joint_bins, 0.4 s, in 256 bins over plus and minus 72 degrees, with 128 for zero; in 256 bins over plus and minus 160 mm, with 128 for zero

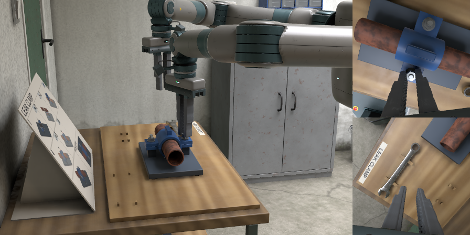R joints 95 57 -86 100 -85 98 110, 596 -374 984, -1 0 -100, 91 40 -1, 20. L joints 94 -1 -98 81 -85 83 105, 584 -124 900, 0 0 -100, 40 -91 0, 16. Torso joints 655. Base. Camera 918 1166 1342, -22 -93 -29, -97 23 -1

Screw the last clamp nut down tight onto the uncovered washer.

128 128 128 128 128 128 128 40 126 128 130 127 127 130 42 0 128 128 128 128
